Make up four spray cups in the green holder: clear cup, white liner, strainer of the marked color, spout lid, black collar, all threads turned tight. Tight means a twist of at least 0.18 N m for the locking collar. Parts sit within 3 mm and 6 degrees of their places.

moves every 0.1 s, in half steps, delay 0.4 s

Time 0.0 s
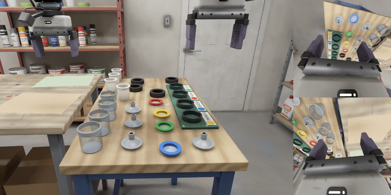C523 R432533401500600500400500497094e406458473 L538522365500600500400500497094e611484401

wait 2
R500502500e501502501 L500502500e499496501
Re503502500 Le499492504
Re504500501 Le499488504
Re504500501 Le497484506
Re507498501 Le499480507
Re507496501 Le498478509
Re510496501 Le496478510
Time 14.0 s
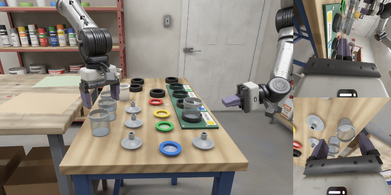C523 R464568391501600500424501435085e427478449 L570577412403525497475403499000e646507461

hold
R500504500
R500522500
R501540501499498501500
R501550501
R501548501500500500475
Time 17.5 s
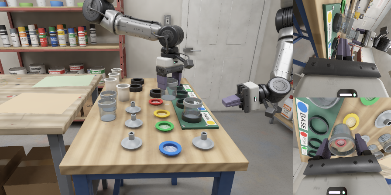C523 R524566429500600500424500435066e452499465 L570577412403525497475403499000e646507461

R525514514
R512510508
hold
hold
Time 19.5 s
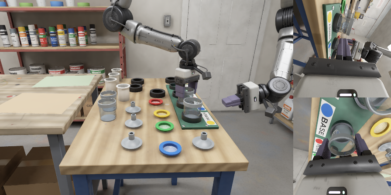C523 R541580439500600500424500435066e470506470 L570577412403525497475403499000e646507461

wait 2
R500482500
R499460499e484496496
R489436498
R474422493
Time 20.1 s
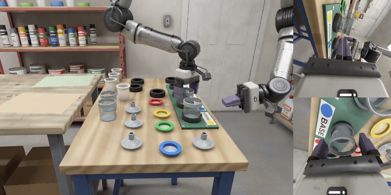C523 R541580439500600500424500435086e470506470 L570577412403525497475403499000e646507461

R446430486
R417450476
R398476469
R394496468
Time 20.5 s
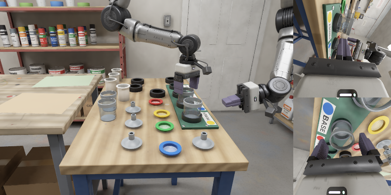C523 R540573439500600500424500435086e467505470 L570577412403525497475403499000e646507461

R391508468
R389510467
R389508467
R391508468
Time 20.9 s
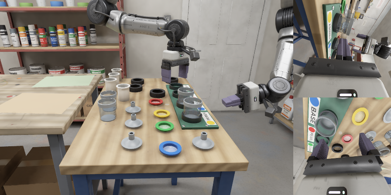C523 R525561434500600500424500435086e453499469 L570577412403525497475403499000e646507461

R391508468
R391510468
R394510468
R397510468
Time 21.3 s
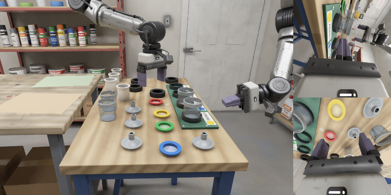C523 R502563427500600500424500435086e437488466 L570577412403525497475403499000e646507461

R411512473
R428516478
R454518488
R474518493
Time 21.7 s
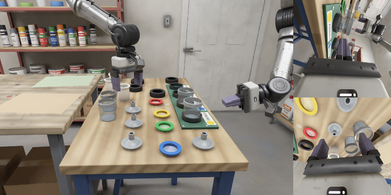C523 R480565420500600500424500435086e425475463 L570577412403525497475403499000e646507461

R489512498
hold
hold
hold
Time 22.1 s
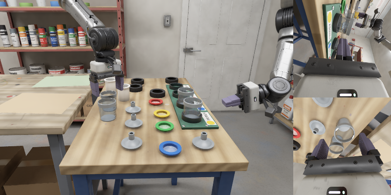C523 R464568416500600500424500435086e421469461 L570577412403525497475403499000e646507461

hold
R500520500
R501542501
R503554500
R501550499500500500475
R500536500
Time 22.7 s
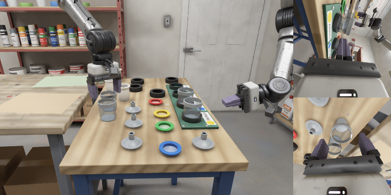C523 R463570415500600500424500435086e421470460 L570577412403525497475403499000e646507461

R500522500
R500510500
R500504500
hold
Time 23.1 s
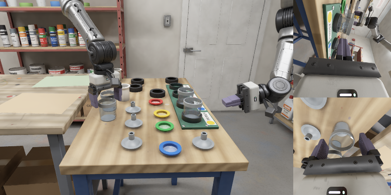C523 R463579415500600500424500435086e425476460 L570577412403525497475403499000e646507461

hold
hold
hold
R500482500
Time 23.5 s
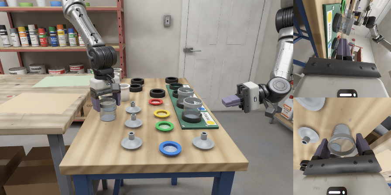C523 R463582415500600500424500435067e427478460 L570577412403525497475403499000e646507461

R500460500
R497434500
R501416501
R513406509e459438495
R531408520
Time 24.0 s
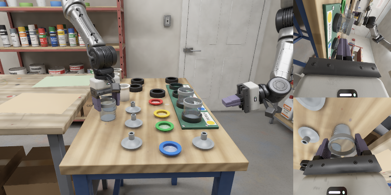C523 R463581416500600500424500435066e427477460 L570577412403525497475403499000e646507461

R557434538
R579466553
R592494562
R592508562
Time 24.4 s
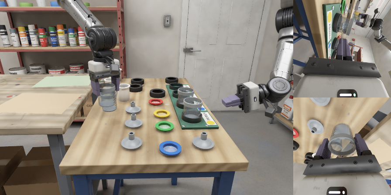C523 R464565416500600500424500435066e419467460 L570577412403525497475403499000e646507461

R592516562
R592516562
R593516561
R591516561
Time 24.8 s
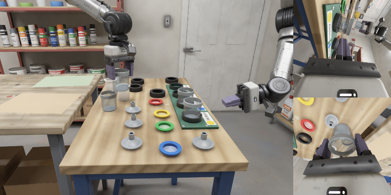C523 R478556426500600500424500435066e420468464 L570577412403525497475403499000e646507461

R591516561
R591514564
R592514562
R591516561
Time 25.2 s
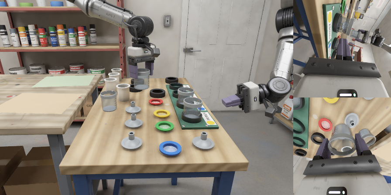C523 R498559439500600500424500435066e430480472 L570577412403525497475403499000e646507461

R589516560
R586516560
R577518552
R561520540
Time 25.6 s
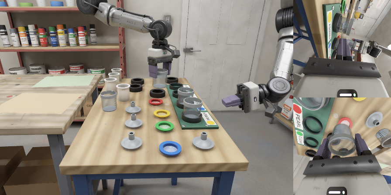C523 R516562452500600500424500435066e444491481 L570577412403525497475403499000e646507461

R537520525
R519520515
R509512505
hold
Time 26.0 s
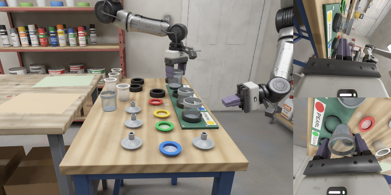C523 R534566464500600500424500435066e460498489 L570577412403525497475403499000e646507461

hold
hold
hold
hold
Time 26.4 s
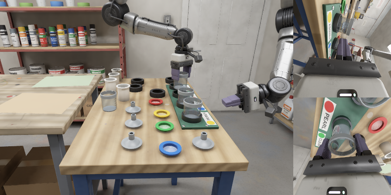C523 R540570468500600500424500435066e465499491 L570577412403525497475403499000e646507461

hold
R500510500499500499500
R499522499
R499534499
R501538499
R501534501e508508488
R500526500500500500520
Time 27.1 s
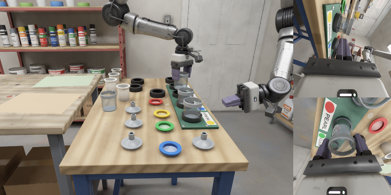C523 R540570468500600500424500435066e465499491 L570577412403525497475403499000e646507461

R499516499
R500508500
R500504500
hold
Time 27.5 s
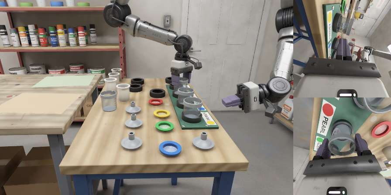C523 R540578468500600499424500435066e467501489 L570577412403525497475403499000e646507461

hold
hold
hold
hold
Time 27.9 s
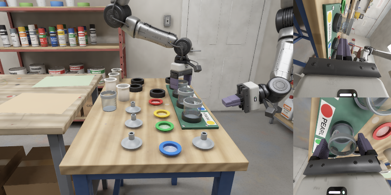C523 R540580468500600499424500435084e468501488 L570577412403525497475403499000e646507461

R500482500
R500462500
R491440498
R480428492
R455430484
R429446474
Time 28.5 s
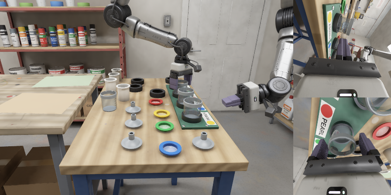C523 R540579467500600499424500435086e467501489 L570577412403525497475403499000e646507461

R409470466
R402492462e415458466
R402504462
R402508459
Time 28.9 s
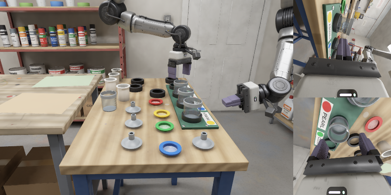C523 R536565466501600499424500435086e460497490 L570577412403525497475403499000e646507461

R400508461501500501500
R402508462
R402506462
R402508462
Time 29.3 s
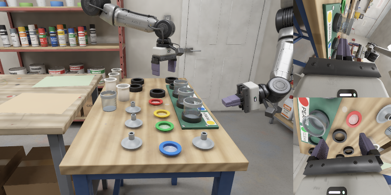C523 R517562458501600499424500435086e443489484 L570577412403525497475403499000e646507461

R402508462
R403508461
R402508462
R405510465
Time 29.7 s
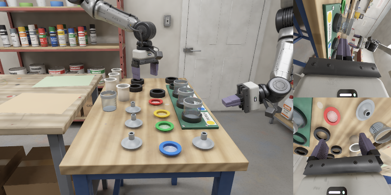C523 R496563450500600500424500435086e429478477 L570577412403525497475403499000e646507461

R418512468
R435514473
R458518484
R477518493
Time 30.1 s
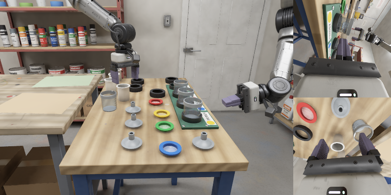C523 R476565442500600500424500435086e420467470 L570577412403525497475403499000e646507461

R491512498
hold
hold
hold
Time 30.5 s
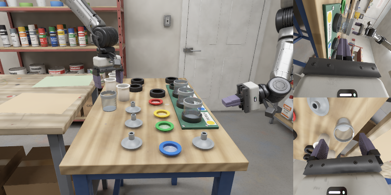C523 R462568436500600500424500435086e416461466 L570577412403525497475403499000e646507461

hold
R500520500
R500540500
R503552500
R501550501500500500475
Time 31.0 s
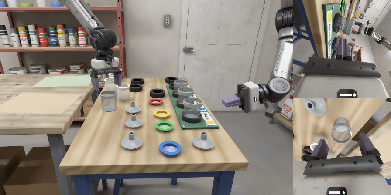C523 R460570436500600500424500435086e416461466 L570577412403525497475403499000e646507461

R499538501
R500524500
hold
hold
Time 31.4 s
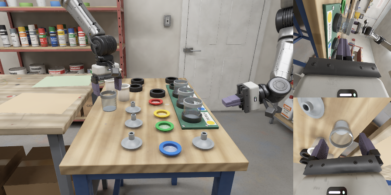C523 R461576436500600500424500435086e419467467 L570577412403525497475403499000e646507461

hold
hold
hold
hold
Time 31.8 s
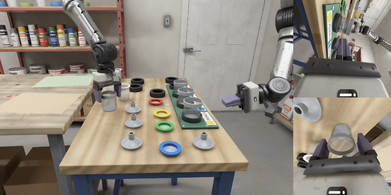C523 R461582436500600500424500435074e422471467 L570577412403525497475403499000e646507461

R501482501
R503462503
R509438508
R521422516
R540418531
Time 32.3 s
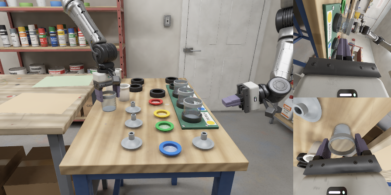C523 R461582436500600500424500435066e422471467 L570577412403525497475403499000e646507461

R556426543
R573448553
R582468561
R588488567e530542538
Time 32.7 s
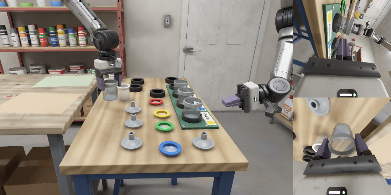C523 R463568439500600500424500435066e417463468 L570577412403525497475403499000e646507461

R590498568
R589506565
R590508568
R588508567
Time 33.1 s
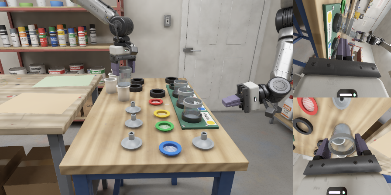C523 R478558450500600500424500435066e417462473 L570577412403525497475403499000e646507461

R587508568
R588508567
R588508567
R588508567
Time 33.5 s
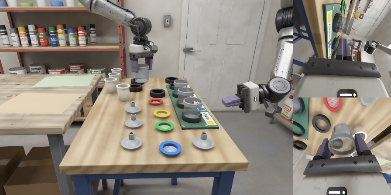C523 R497560464500600500424500435066e427473483 L570577412403525497475403499000e646507461

R587510565e571532543
R587514565501500499500
R584518563
R572522555
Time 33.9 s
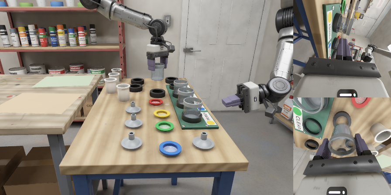C523 R515561478500600500424500435066e440482495 L570577412403525497475403499000e646507461

R554524541
R531526525
R515524513
R506514505
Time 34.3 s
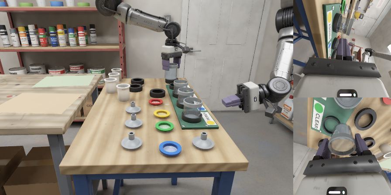C523 R533565491500600500424500435066e456488504 L570577412403525497475403499000e646507461

hold
hold
hold
hold
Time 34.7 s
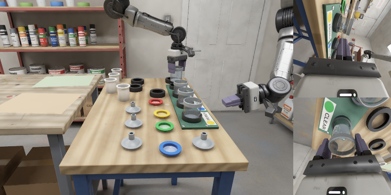C523 R539570496500600500424500435066e464490507 L570577412403525497475403499000e646507461

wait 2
R501510499
R501522499499500501500
R503534497
R500538500
R499534499
R500526500500500500520
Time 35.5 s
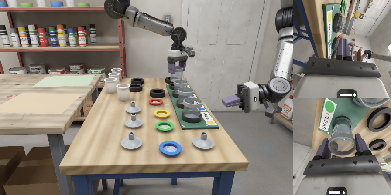C523 R539570496500600500424501435066e465491507 L570577412403525497475403499000e646507461

R501516499
R500508500
hold
hold
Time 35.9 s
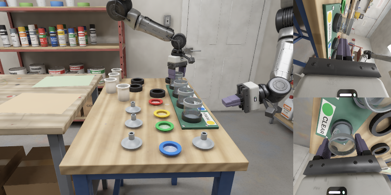C523 R539578496500600500424500435066e468493506 L570577412403525497475403499000e646507461

hold
hold
hold
hold
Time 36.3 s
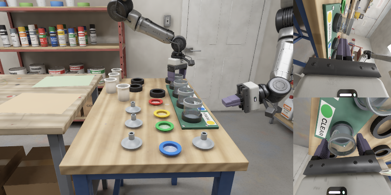C523 R539580496500600500424500435078e469493505 L570577412403525497475403499000e646507461

R499482501
R497462503e482490505
R488440508e469480510
R478426510500500500496e458470516
R457422523e441456520
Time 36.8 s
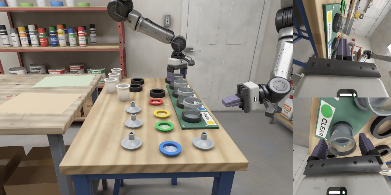C523 R539580496500600500424500435086e469493505 L570577412403525497475403499000e646507461

R438430533
R420452543
R412474547
R406492550
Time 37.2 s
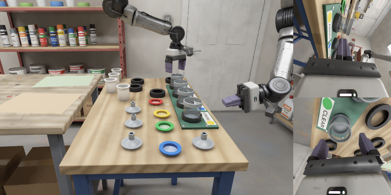C523 R536566498500600500424500435086e463489508 L570577412403525497475403499000e646507461

R405504548
R405510548
R406514550e448456480
R406514550
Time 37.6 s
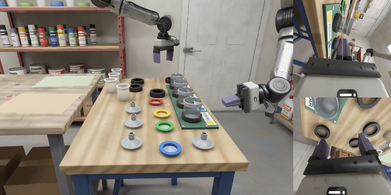C523 R519558507500600500424500435082e448478510 L570577412403525497475403499000e646507461

R405514548
R406514550
R406514550
R408514551e475474486
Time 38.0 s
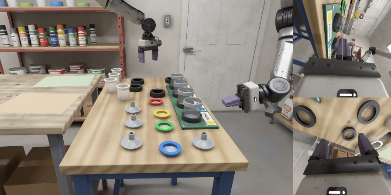C523 R500560517500600500424500435082e435467507 L570577412403525497475403499000e646507461

R406514550e476486476
R407516548e482490481
R410518545
R421518542
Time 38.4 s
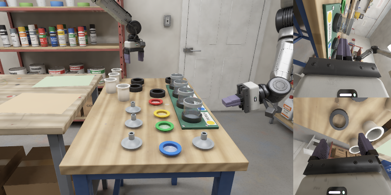C523 R480563527500600500424500435082e428459505 L570577412403525497475403499000e646507461

R438518533
R461520522
R478518512
R490510505
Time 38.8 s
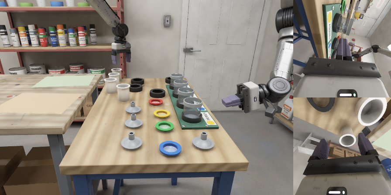C523 R461566537500600500424500435082e424456501 L570577412403525497475403499000e646507461

R494504500
hold
R500500500
R501502501
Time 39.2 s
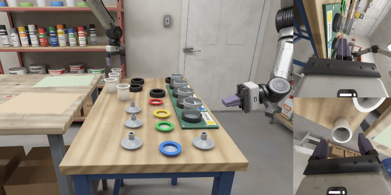C523 R453570541500600500424500435082e426457503 L570577412403525497475403499000e646507461

R501512499501500499500
R503526497
R501534499
R501532501500500500477
R500524500
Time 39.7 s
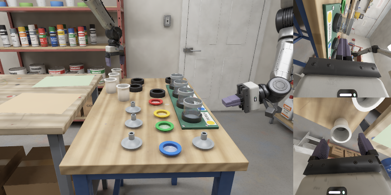C523 R453570541500600500424500435082e426457503 L570577412403525497475403499000e646507461

R500516500
hold
hold
hold
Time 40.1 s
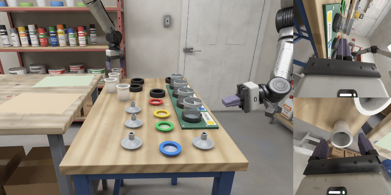C523 R453576541500600500424501435082e429461504 L570577412403525497475403499000e646507461

hold
hold
hold
R506484497
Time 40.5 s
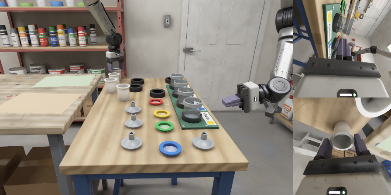C523 R453578541500600500424501435062e430462505 L570577412403525497475403499000e646507461

R514466494
R530450484
R553446472
R575452460e485488484
R587462455e495502487
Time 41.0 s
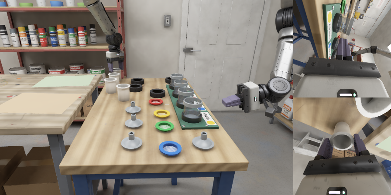C523 R454577541500600500424501435060e429462504 L570577412403525497475403499000e646507461

R593472452e506512497
R597476450e513520504
R597480450e519526509
R595482449e525530512
